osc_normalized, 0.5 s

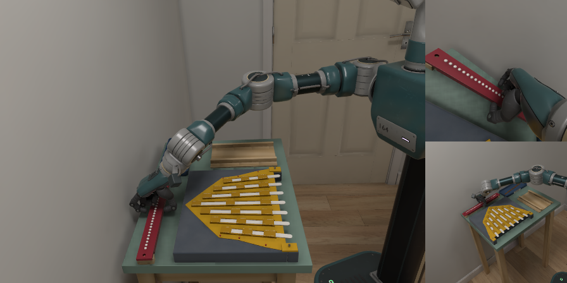R 771 -101 867, -1 0 -100, 93 -36 -1, 29, tips 16 17 107, 16 77 107, 6 44 74, -10 40 66, -21 39 59. Base. Camera 813 617 1472, -25 -83 -49, -94 33 -7

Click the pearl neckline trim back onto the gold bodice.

[0.000, 0.000, 0.000, 0.000, 0.000, 0.000, 0.80, 0.013, 0.083, 0.001, 0.010, -0.087, 0.002, 0.000, 0.000, 0.000, 0.000, 0.000, 0.000, 0.000, 0.000, 0.000, 0.000, 0.000, 0.000]
